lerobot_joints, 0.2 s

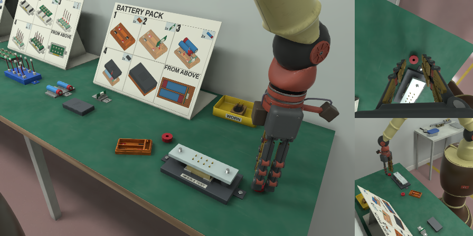R joints 82 33 31 77 0 39 -149, 115 -632 49, 0 0 -100, -92 39 0, 46. Torso joints 260. Base. Camera -232 -329 452, 80 -25 -55, -27 -96 4
{"j1.pos": 82.4, "j2.pos": 32.8, "j3.pos": 30.6, "j4.pos": 77.1, "j5.pos": 0.1, "j6.pos": 39.5, "j7.pos": -149.3, "grip.pos": 34, "t1.pos": 259.9, "forward.pos": 0.0, "left.pos": 0.0, "turn_left.pos": 0.0}

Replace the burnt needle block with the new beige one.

{"j1.pos": 82.4, "j2.pos": 34.3, "j3.pos": 31.2, "j4.pos": 76.5, "j5.pos": 0.2, "j6.pos": 37.8, "j7.pos": -149.3, "grip.pos": 34, "t1.pos": 259.9, "forward.pos": 0.0, "left.pos": -0.1, "turn_left.pos": 0.0}
